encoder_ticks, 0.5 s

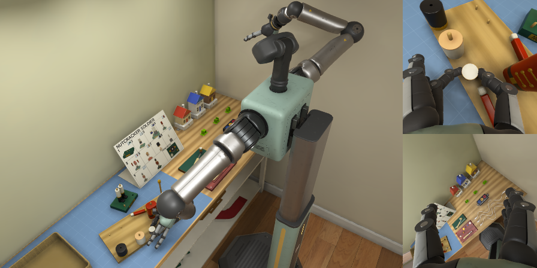R joints 48 124 -11 129 -71 20 -100, 402 -481 629, 63 -12 -77, -58 -73 -36, 126, tips 0 -75 145, 23 74 147, 0 74 147, -23 74 147. L joints 37 68 -109 106 30 -66 -160, 391 477 42, 52 49 -70, 68 -73 -1, 24, tips 0 22 144, 23 -88 141, 0 -20 146, -23 -88 140. Torso joints 935. Base. Camera -372 1019 1366, 48 -60 -64, -80 -60 -4
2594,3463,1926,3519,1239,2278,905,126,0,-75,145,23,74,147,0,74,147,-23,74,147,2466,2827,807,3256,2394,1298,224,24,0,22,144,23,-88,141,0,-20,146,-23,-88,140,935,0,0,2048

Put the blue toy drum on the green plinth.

2594,3463,1925,3518,1239,2277,905,126,0,-75,145,23,74,147,0,74,147,-23,74,147,2503,2902,862,3349,2294,1290,222,9,0,-3,133,23,-81,144,0,17,126,-23,-79,145,935,0,0,2048
